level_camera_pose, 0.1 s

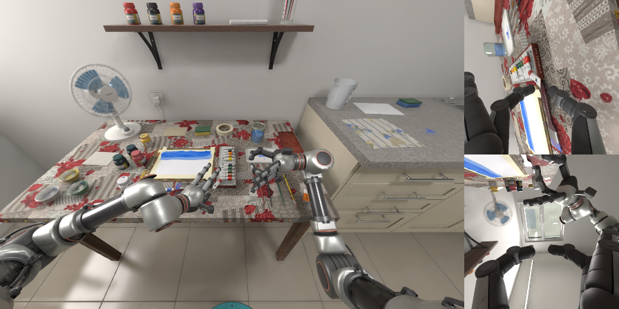R 59 371 375, -100 0 0, 0 2 -100, 19, tips 0 -19 129, 23 98 133, 0 17 131, -23 98 133. L -93 521 362, 41 58 70, -27 81 -51, 21, tips 0 20 145, 23 -102 129, 0 -19 146, -23 -102 129. Base. Head 0 42. Camera 570, 0 67 74, 100 0 0
R515593344400500500500502400019t500500500i500500500m500500500r500500500 L477630341541558570473581449021t500500500i500500500m500500500r500500500 B500500500 E500500

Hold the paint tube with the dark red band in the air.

R515593344400500500500502400018i500505495m500499500r500505495 L479633344540557572472582450021 E499500
